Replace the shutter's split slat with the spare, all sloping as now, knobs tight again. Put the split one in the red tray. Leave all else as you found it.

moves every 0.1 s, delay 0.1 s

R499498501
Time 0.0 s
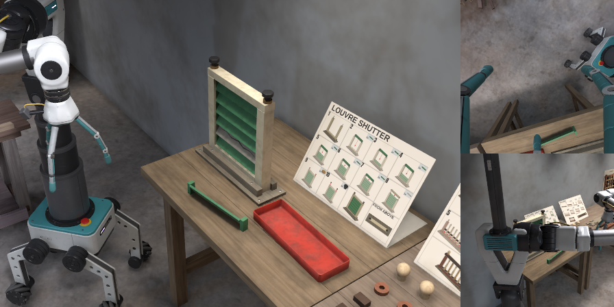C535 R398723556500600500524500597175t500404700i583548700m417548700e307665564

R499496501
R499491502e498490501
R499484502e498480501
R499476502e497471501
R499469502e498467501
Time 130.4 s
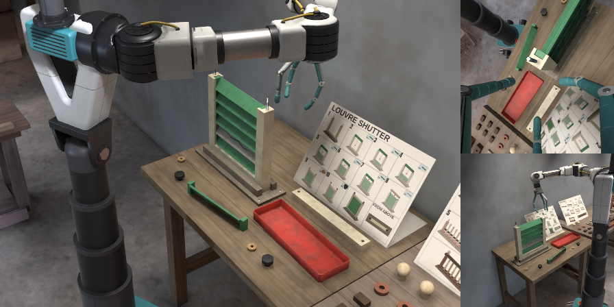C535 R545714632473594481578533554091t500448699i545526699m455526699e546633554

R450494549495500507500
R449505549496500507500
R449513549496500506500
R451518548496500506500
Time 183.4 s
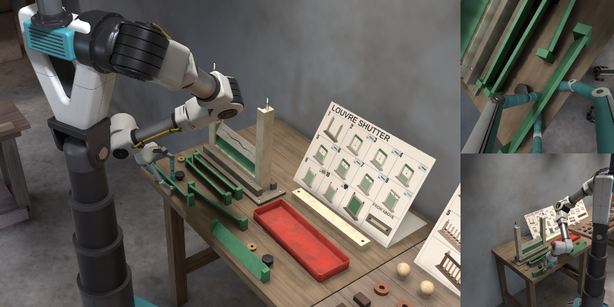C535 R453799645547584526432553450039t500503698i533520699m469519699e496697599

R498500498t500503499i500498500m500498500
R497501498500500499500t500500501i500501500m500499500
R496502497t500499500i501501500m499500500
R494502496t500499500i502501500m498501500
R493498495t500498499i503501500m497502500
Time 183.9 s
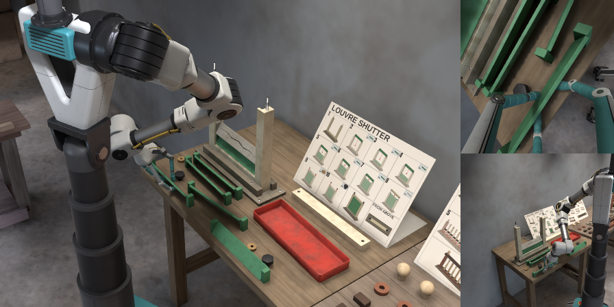C535 R453800644547584526432554450038t500501699i533520699m468519699e495697599

R491493495t500498499i503501500m497502500
R488486494t500486499i508504500m493504500
R486479493t500489500i503501500m498501500
R486469492501503502500t500481501i506503501m494503501
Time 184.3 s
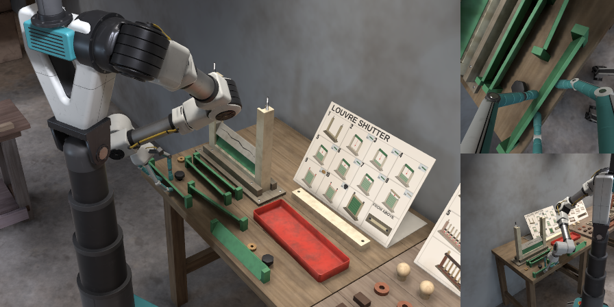C535 R450798642547584526432554450051t500492698i539523699m463522699e494698599

R491460494503509506500t500477501i508504501m491505501
R508455501507525515500t500473501i513507501m486507501
R527453509510540523500t500476500i515508500m485508500e549488469
R542453516511553527500t500481500i516509500m485509500e556487458
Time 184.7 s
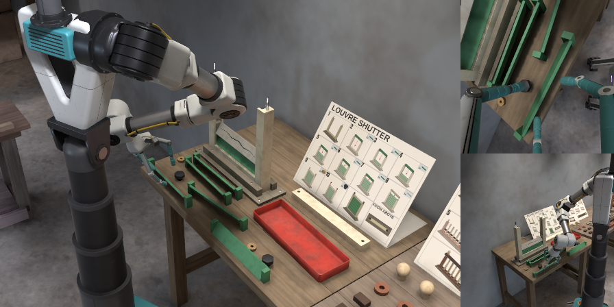C535 R449785641542588523420548464087t500463700i549529700m452528700e498696598

R549453520510558528500t500488500i510506500m490506500e553486455
R551454521507561526500i503502500m496502500
R552454521504562525500i498499499m501499499
R551455522501563523500i497498500m503498500
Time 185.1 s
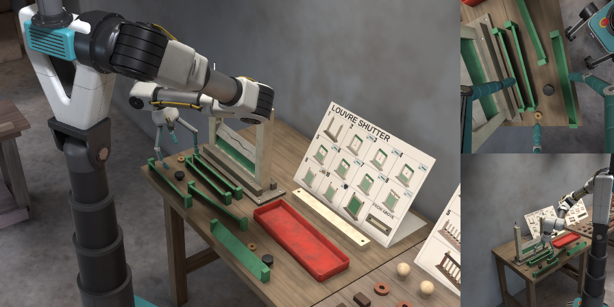C535 R463771646524597511406520528115t500448700i561535700m440535700e516692584

R551458522497564521500i497498500m504498500
R551464521494564518500i496498500m504498500
R551470521490564516500i496498500m504498500e511488495
R550478521487564514500i496498500m504498500
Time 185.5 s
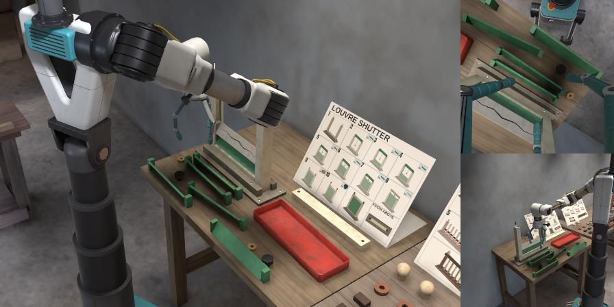C535 R479758652502600498446503584108t500448700i556533700m445532700e523689575

R550486522484564512500i496498500m504498500
R549497521480563510500i496497500m504497500
R548506521477562508500i496497500m504497500
R544514519476556506500i496497500m504497500e486490535
